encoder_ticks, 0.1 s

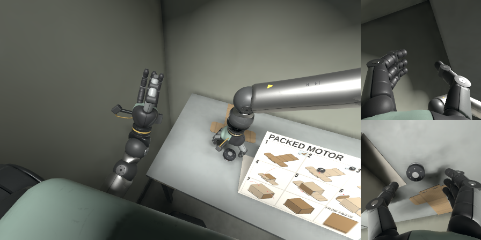R joints 107 15 -126 107 -60 0 117, 494 -96 100, 11 -8 -99, 47 88 -2, 99, tips 0 -59 145, 23 58 147, 0 58 147, -23 58 147. L joints -23 10 -6 134 2 35 150, 439 192 439, 55 -15 82, -78 -45 44, 60, tips 0 40 145, 23 -38 147, 0 -38 147, -23 -38 147. Torso joints 786. Base. Camera 127 22 687, 60 18 -78, 28 -96 0
3264,2221,614,3271,1367,2049,3378,99,0,-59,145,23,58,147,0,58,147,-23,58,147,1791,2157,1979,3573,2075,2449,3757,60,0,40,145,23,-38,147,0,-38,147,-23,-38,147,786,0,0,2048

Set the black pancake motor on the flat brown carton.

3217,2238,620,3251,1363,2008,3350,99,0,-59,145,23,58,147,0,58,147,-23,58,147,1791,2157,1979,3574,2075,2449,3758,59,0,39,145,23,-38,146,0,-38,146,-23,-38,146,786,0,0,2048
